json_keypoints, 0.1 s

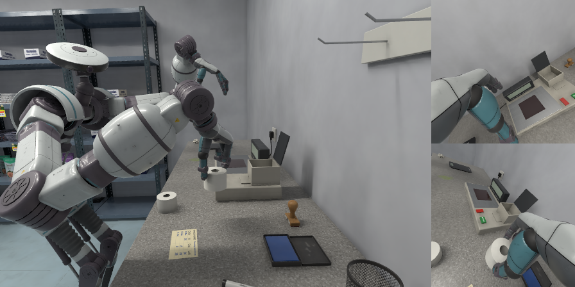R 724 -422 182, -9 5 -99, 71 70 -3, 42, tips 22 14 153, 22 98 155, 9 55 79. L 710 69 422, 0 0 -100, -100 0 0, 119, tips 21 14 152, 30 -130 154, 6 -130 154. Camera 731 -1098 419, 0 98 -22, 100 0 -3
{"right": {"points": [735.4, -428.2, 301.4, 702.2, -444.0, 183.0, 746.3, -400.2, 181.2], "thumb": [21.9, 14.2, 153.2], "index": [22.0, 98.2, 154.7], "middle": [8.9, 55.4, 78.9]}, "left": {"points": [709.9, 69.3, 541.7, 640.3, 69.1, 421.8, 779.3, 69.2, 421.7], "thumb": [21.4, 13.5, 151.9], "index": [29.9, -129.6, 153.6], "middle": [5.8, -130.1, 154.5]}}

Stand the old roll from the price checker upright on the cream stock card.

{"right": {"points": [700.3, -468.1, 285.8, 671.5, -478.6, 167.4, 704.7, -445.1, 165.8], "thumb": [22.6, 31.8, 151.3], "index": [23.8, 81.5, 152.8], "middle": [8.9, 54.8, 79.5]}, "left": {"points": [709.4, 69.3, 541.8, 639.9, 69.1, 421.8, 778.9, 69.2, 421.8]}}
